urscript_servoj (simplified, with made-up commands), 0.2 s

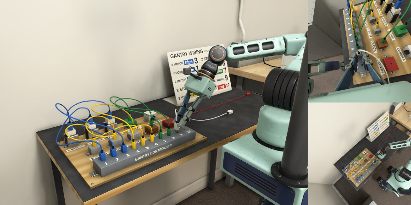R joints 79 77 88 133 -53 52 -51, 365 87 85, 0 61 -79, 100 2 2, 16. Torso joints 307. Base. Camera -309 676 514, 76 -53 -37, -58 -82 -1
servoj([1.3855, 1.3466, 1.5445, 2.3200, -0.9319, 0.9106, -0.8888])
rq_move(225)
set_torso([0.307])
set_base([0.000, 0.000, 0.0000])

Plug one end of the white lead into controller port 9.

servoj([1.3808, 1.3494, 1.5270, 2.3213, -0.9460, 0.8996, -0.8893])
rq_move(255)
set_base([0.000, 0.000, 0.0001])
